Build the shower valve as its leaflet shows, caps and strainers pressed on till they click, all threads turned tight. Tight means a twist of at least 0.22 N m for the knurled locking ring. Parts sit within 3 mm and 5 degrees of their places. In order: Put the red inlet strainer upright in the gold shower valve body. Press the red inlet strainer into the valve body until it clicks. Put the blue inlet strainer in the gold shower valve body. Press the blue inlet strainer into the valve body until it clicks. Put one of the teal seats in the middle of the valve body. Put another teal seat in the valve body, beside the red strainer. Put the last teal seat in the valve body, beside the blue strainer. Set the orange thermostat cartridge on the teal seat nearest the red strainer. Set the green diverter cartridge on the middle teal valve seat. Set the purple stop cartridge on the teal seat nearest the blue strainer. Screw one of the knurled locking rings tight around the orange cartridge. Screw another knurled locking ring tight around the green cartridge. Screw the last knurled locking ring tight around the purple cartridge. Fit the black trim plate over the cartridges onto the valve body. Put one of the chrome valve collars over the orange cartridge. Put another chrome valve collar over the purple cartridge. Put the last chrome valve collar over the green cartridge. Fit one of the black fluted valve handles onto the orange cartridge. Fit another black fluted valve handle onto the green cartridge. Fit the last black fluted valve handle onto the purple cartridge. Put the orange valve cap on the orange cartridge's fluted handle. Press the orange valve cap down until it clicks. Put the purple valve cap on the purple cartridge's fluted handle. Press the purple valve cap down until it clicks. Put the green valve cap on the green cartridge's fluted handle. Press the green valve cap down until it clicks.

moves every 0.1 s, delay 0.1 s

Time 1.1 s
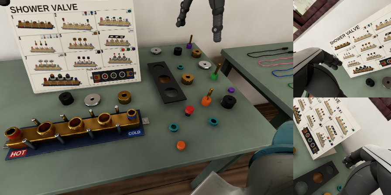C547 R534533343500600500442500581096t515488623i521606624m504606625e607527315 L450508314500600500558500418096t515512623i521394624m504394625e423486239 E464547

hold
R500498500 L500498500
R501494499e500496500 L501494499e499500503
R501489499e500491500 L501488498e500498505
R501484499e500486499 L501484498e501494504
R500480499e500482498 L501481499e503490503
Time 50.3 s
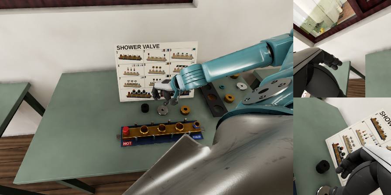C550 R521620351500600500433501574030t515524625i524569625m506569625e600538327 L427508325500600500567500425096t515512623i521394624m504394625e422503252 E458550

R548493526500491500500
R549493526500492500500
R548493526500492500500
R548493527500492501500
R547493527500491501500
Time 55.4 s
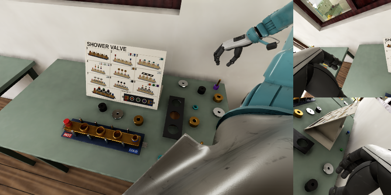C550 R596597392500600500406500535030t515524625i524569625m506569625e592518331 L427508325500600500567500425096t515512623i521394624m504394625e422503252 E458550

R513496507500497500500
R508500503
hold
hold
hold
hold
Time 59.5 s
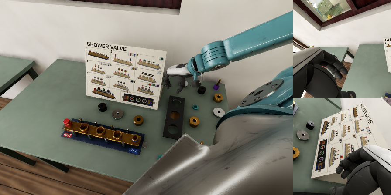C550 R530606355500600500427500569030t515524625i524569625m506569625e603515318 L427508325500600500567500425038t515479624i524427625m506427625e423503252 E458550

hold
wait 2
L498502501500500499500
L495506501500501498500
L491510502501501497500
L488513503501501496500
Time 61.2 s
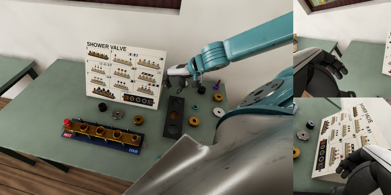C550 R531606355500600500427500569030t515524625i524569625m506569625e603515318 L396546323530595513567489426038t515479624i524427626m506427625e398542241 E458550

L458554474504492495500e486552467
L458556468504491496500e489551461
L459556462503491498500e493548457
L460555455501490500500e497544453
L463553450500490502500e500540450
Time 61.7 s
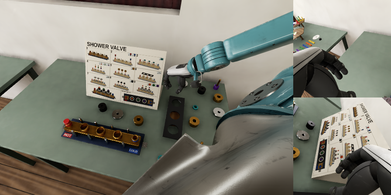C550 R531607355500600500427500569030t515524625i524569625m506569625e603515318 L375572308533592523576489436038t515479624i524427626m506427625e393564225 E458550

L466549445499490505500e503535447
L469544442498491507500e506529445
L473538440497492508500e508522445
L478533439495493509500e510516446
L482526440494495510500e511509447
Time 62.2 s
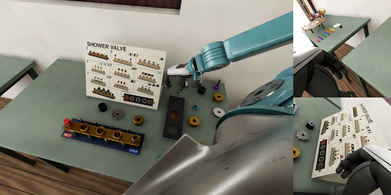C550 R531606355500600500427500569030t515524625i524569625m506569625e603515318 L357598274516596524587498451038t515479624i524427626m506427625e397583190 E458550

L486519444493496511500e511503450
L490513448492498512500e510498454
L494508453492500512500
L496503459492501511500
L499500465492502511500
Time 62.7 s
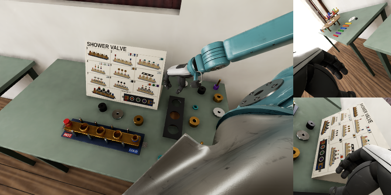C550 R531607355500600500427500569030t515524625i524569625m506569625e603515318 L351604249496599513588510453038t515479624i524427626m506427625e401583169 E458550

L501498472493504510500
L503496478493505509500
L504495482493505508500e502484479
L504495486494505507500e501483482
L504496490495504506500e501486486
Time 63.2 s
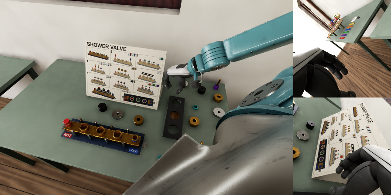C550 R531606355500600500427500569030t515524625i524569625m506569625e603515318 L351602235479598501581518444038t515479624i524427626m506427625e404576154 E458550

L504496493496504505500e501489489
L504497495497504504500e501492492
L503498497498503502500e501494495
L502499498499501501500
hold
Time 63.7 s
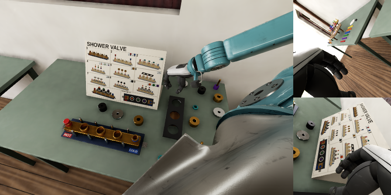C550 R531607355500600500427500569030t515524625i524569625m506569625e603515318 L353601232471596497576521438038t515479624i524427626m506427625e405570148 E458550

hold
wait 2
B500502497
B499505492
B498507487
B498509482
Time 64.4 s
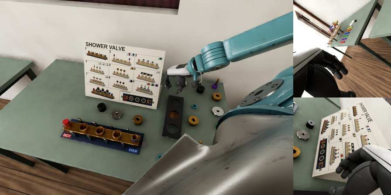C550 R531607355500600500427500569030t515524625i524569625m506569625e603515319 L353601232471596497576521438038t515479624i524427626m506427625e406570148 E458550

B498511478
R500500501 B497513474
B496516470
B496518465
B495520461
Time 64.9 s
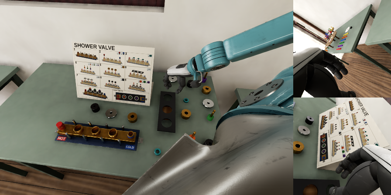C550 R531607355500600500427500569030t515524625i524569625m506569625e603515318 L353601232471596497576521438038t515479624i524427626m506427625e405570148 E458550

B495523457
B495525454
B495526450
B494528446
B494530442
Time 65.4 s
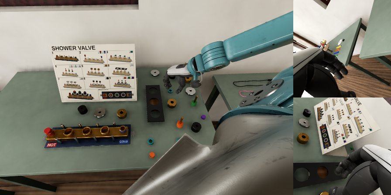C550 R531607355500600500427500569030t515524625i524569625m506569625e603515318 L353601232471596497576521438038t515479624i524427626m506427625e405570148 E458550

B493532439
B493533436
B493535433
R500500500 B493537431
B493538428
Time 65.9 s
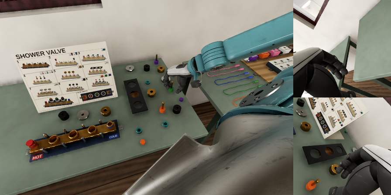C550 R531607355500600500427500569030t515524625i524569625m506569625e603515318 L353601232471596497576521438038t515479624i524427626m506427625e405570148 E458550

B493539426
B493540424
B493541422
B492541420
B492542419
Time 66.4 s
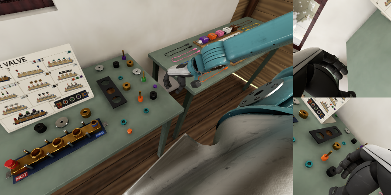C550 R531606355500600500427500569030t515524625i524569625m506569625e603515318 L353601232471596497576521438038t515479624i524427626m506427625e405570148 E458550

B492543418
B492544417
B492544416
B492544416
B492544416
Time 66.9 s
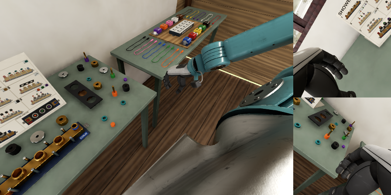C550 R531606355500600500427500569030t515524625i524569625m506569625e603515318 L353601232471596497576521438038t515479624i524427626m506427625e405570148 E458550

B492544417
B493544417
B493543417
B492543418
B492542420
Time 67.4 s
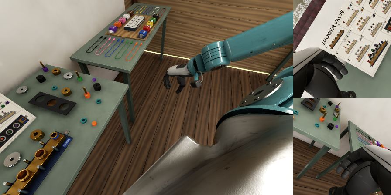C550 R531607355500600500427500569030t515524625i524569625m506569625e603515318 L353601232471596497576521438038t515479624i524427626m506427625e405570148 E458550

B492541421
B493540422
B493540424
B493539427
B493537429
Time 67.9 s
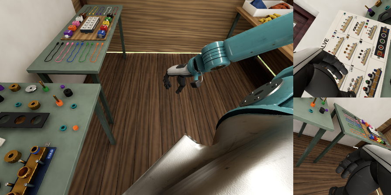C550 R531607355500600500427500569030t515524625i524569625m506569625e601515323 L353601232471596497576521438038t515479624i524427626m506427625e409570147 E458550

B493536431
B493534434
B493533437
B493531440
B494530443
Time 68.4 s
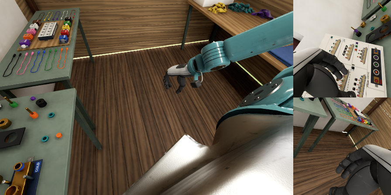C550 R531606355500600500427500569030t515524625i524569625m506569625e603515318 L353601232471596497576521438038t515479624i524427626m506427625e405570149 E458550

B494528447
B495526451
B495523455
B495521458
B496520462
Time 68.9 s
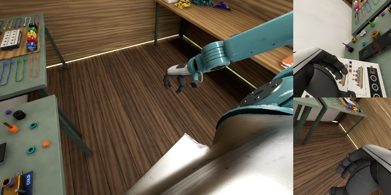C550 R531606355500600500427500569030t515524625i524569625m506569625e602515321 L353601232471596497576521438038t515479624i524427626m506427625e407570148 E458550

B496518467
B496515471
B497512475
B498510480
B498508484
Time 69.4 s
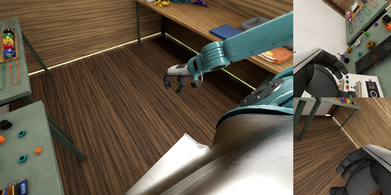C550 R531607355500600500427500569030t515524625i524569625m506569625e603515318 L353601232471596497576521438038t515479624i524427626m506427625e405570148 E458550

B498506489
B499504493
hold
hold
hold
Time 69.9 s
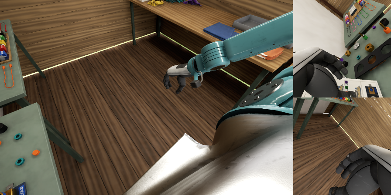C550 R531607355500600500427500569030t515524625i524569625m506569625e603515318 L353601232471596497576521438038t515479624i524427626m506427625e405570148 E458550

hold
hold
E507500
E525499
E552498
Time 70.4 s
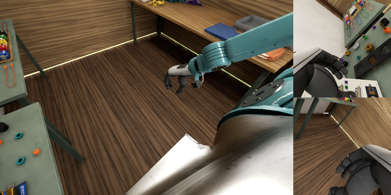C550 R535607354500600500430500571030t515524625i524569625m506569625e606515315 L353601237471596498574521436038t515479624i524427626m506427625e402570152 E460550

E582496
E609495
E632493
E649493
E658492
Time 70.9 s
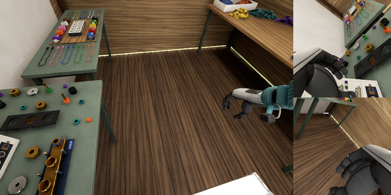C548 R591607322500600500474500597030t515524625i524569625m506569625e633515252 L375601309474596513532521408038t515479624i524427626m506427625e376571211 E490548

E660492
E654492
E641493
E621494
E595495
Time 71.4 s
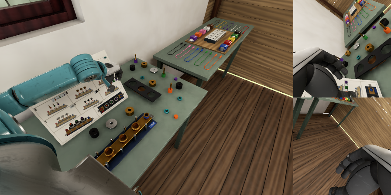C546 R627608216500600500560500580030t515524625i524569625m506569625e598516140 L485602379494596528447521418038t515479624i524427626m506427625e408572318 E542546

E565497
hold
hold
hold
hold
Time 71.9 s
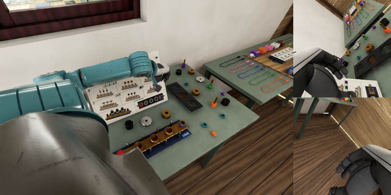C545 R621608189500600500576500564030t515524625i524569625m506569625e576516121 L518602379500596529430521432038t515479624i524427626m506427625e429572337 E555545

hold
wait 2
L489496500500502500500
L478491501500504500500
L466486501500507500500
L457482501500509500500
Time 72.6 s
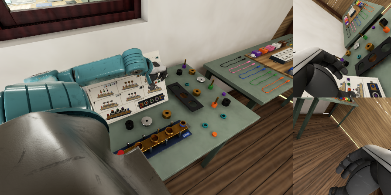C545 R621608188500600500577500564030t515524625i524569625m506569625e575516121 L512600379502596529427521435038t515479624i524427626m506427625e425570334 E555545

L451480502500509500500
L449479503500509500500
L449479504501509501500
L449480504501509501500
L450480504500509500500
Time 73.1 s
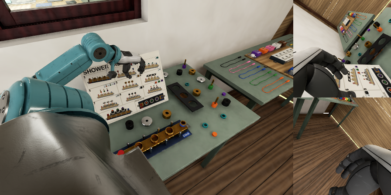C545 R621608188500600500577500564030t515524625i524569625m506569625e576516121 L484588381507596528416521450038t515479624i524427626m506427625e409572313 E555545

L450481505500509500500
L449482507500508501500
L449483508500507501500
L449485509499507501500
L449486511499506500500
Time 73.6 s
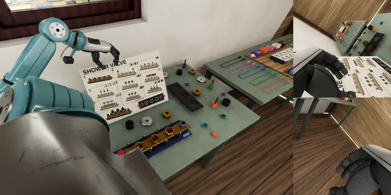C545 R621608188500600500577500564030t515524625i524569625m506569625e575516121 L459579383511596527410521462038t515479624i524427626m506427625e405572307 E555545

L450489515500504500500
L451493519500502501500
L454499525500499501500
L459506530500495501500
L468520531500493501500
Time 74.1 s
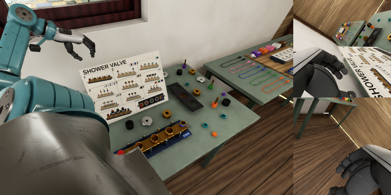C545 R621608188500600500577500564030t515524625i524569625m506569625e576516121 L431576395513596527409522465038t515479624i524427626m506427625e406566314 E555545

L478532530500492501500
L487541526500492501500
L494545522500493501500e506507504
L499547517500494501500e507511503
L502547514500495501500e509514503
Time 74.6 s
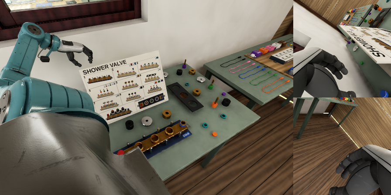C545 R621608188500600500577500564030t515524625i524569625m506569625e576516121 L424597408509596528414521454038t515479624i524427626m506427625e409568318 E555545

L505547512500495501500
L506546510500496501500
L507545509500496500500
L507544508500496500500
L508543507500497500500
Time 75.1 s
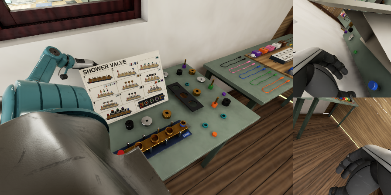C545 R621608188500600500577500564030t515524625i524569625m506569625e575516121 L427621413506596528418521447038t515479624i524427626m506427625e416576321 E555545

L508541506500497500500
L507534505
L505525504501499501500
L503513502
L501504500500499500500
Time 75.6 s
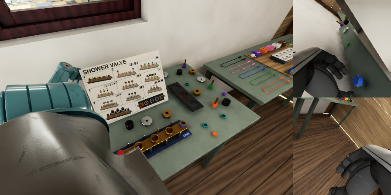C545 R621608188500600500577500564030t515524625i524569625m506569625e575516121 L430637416505596529419521445038t515479624i524427626m506427625e423581324 E555545

hold
hold
L505504504
L511508507
L513513508
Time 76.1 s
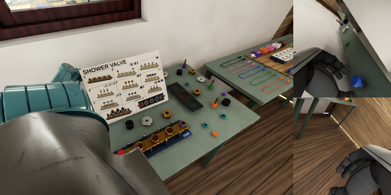C545 R621608188500600500577500564030t515524625i524569625m506569625e575516121 L433639417505596529420521444038t515479624i524427626m506427625e425582326 E555545

L511517506
L507517503
L502515501
L500509500
L500503500
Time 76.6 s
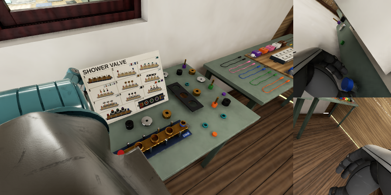C545 R621608188500600500577500564030t515524625i524569625m506569625e575516121 L436647419505596529420521444038t515479624i524427626m506427625e431582330 E555545

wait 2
Lt500498501i500503500m500502501
Lt500496501i500506500m500504501
Lt500495500m500505500
Lt500494500i500506500m500506500
Lt500494500i500506500m500506500
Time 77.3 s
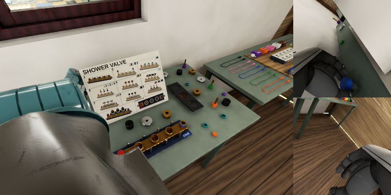C545 R621608188500600500577500564030t515524625i524569625m506569625e575516121 L436647419505596529420521444028t515475625i524433626m506432625e431582330 E555545

Li500506500m500505500
Lt500495500i500506500m500506500
Lt500497499i500502499m500502499
Lt500490497i499504498m500504498
Lt501484495i499506498m500506497
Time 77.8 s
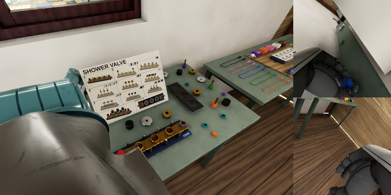C545 R621608188500600500577500564030t515524625i524569625m506569625e575516121 L436647419505596529420521444020t515472625i524438625m506436626e431582330 E555545

L500498500500501500500t501483495i499507498m500507497
L497489499t501483495i499508498m499508497
L493479497500501500500
L487469492500501500500
L483461490500502500500
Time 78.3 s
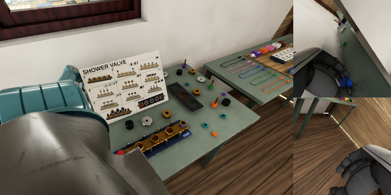C545 R621608188500600500577500564030t515524625i524569625m506569625e575516121 L434641418505596528419521445018t515471624i524438625m506436625e428582328 E555545

L481457489500503500500e474485486
L481456489500503500500e476483488
L481457489500503499500e480483489
L481457489500503499500
L482457489500502500500
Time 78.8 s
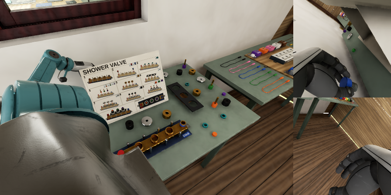C545 R621608188500600500577500564030t515524625i524569625m506569625e576516121 L423615411507596528416521450018t515471624i524439625m506436625e413573320 E555545

L483456488500502500500
L485456486500502500500
L487455484
L491455482
L496454480
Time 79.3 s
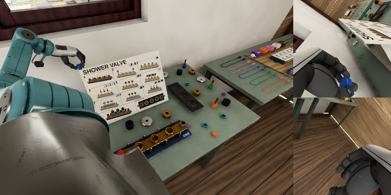C545 R621608188500600500577500564030t515524625i524569625m506569625e576516121 L415591403507596529415521452018t515471624i524439625m506436625e406566314 E555545

L503455477499498500500e493497488
L510458475499496500500e495503486
L521465473500496500500e495506483
L532475471500497500500e495507481
L540487473
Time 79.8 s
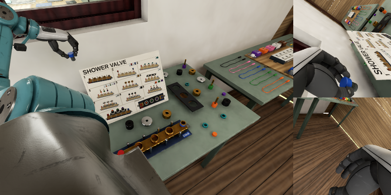C545 R621608188500600500577500564030t515524625i524569625m506569625e576516121 L421572391505596529417520448018t515471624i524439625m506436625e403566308 E555545

L546497475500501499500
L549506478499503499500
L549511480499505499500
L549514482500506499500
L549516483500507499500
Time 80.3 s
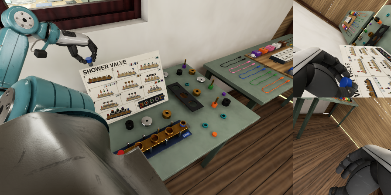C545 R621608188500600500577500564030t515524625i524569625m506569625e575516121 L446572378506596528416520450018t515471624i524439625m506436625e404572301 E555545

L548519484500507499500
L548520485500507499500
L547521486500507499500
L547521486500508500500e504503506
L547522486500508500500e504501509
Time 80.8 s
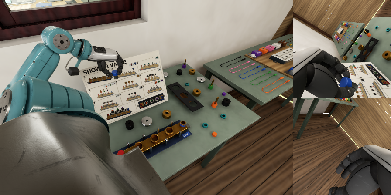C545 R621608188500600500577500564030t515524625i524569625m506569625e576516121 L474584369510596527410521463018t515471624i524439625m506436625e407578302 E555545

L546522486499508499500
L546522487500507499500
L546522487500507500500
L547523486500508500500
L546523487500508499500
